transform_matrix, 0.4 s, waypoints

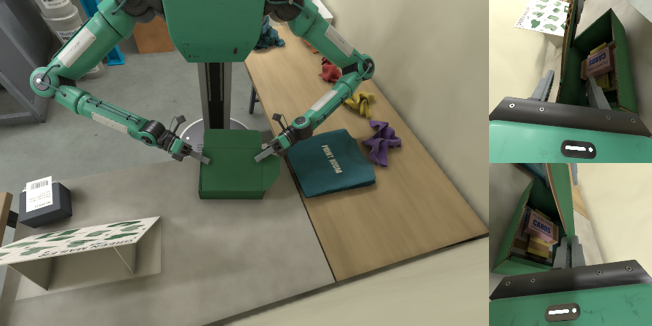R 508 -65 135, 44 85 -27, 54 -1 84, 5. L 511 121 130, 40 -87 -27, -53 2 -85, 55. Base. Camera 957 -41 863, -50 13 -85, 13 99 8
right matrix: -0.717 0.538 0.444 0.508 0.520 -0.013 0.854 -0.065 0.465 0.843 -0.270 0.135; gripper: 0.005
left matrix: -0.747 -0.528 0.403 0.511 -0.485 0.020 -0.874 0.121 0.454 -0.849 -0.271 0.130; gripper: 0.055
base: 0.000 0.000 0.000

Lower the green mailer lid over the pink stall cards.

right matrix: -0.716 0.539 0.443 0.508 0.519 -0.013 0.854 -0.065 0.466 0.842 -0.271 0.133; gripper: 0.000
left matrix: -0.627 -0.697 0.347 0.499 -0.506 0.025 -0.862 0.148 0.592 -0.717 -0.368 0.166; gripper: 0.012
